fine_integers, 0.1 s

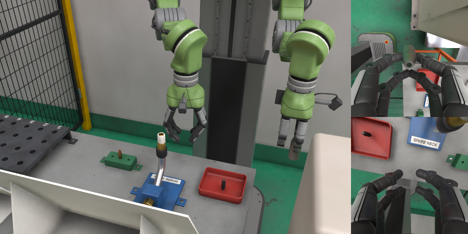R 449 -13 109, 2 1 -100, 24 -97 0, 23, tips 19 -19 147, 18 20 147, -18 19 147, -18 -19 146. L 428 246 127, 0 0 -100, 100 0 0, 19, tips 18 16 145, 18 -19 145, -18 -4 145, -18 5 145. Base. Camera 1146 204 627, -80 -28 -54, -33 95 -1
44920,-1301,10892,-31156,-3746,-288,2269,1850,-1899,14687,1842,1970,14708,-1842,1891,14653,-1842,-1918,14618,42805,24595,12702,22163,22255,-32,1874,1847,1608,14542,1842,-1866,14508,-1842,-418,14500,-1842,458,14484,0,0,0

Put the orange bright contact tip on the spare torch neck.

44844,-6629,10839,-31350,-2664,-26,2267,1850,-1972,14687,1842,1963,14713,-1842,1858,14669,-1842,-1927,14613,42837,24630,12719,22168,22262,-4,398,1847,-1713,12626,1742,2910,10928,-1842,3901,10644,-1842,-3852,10635,16,26,3
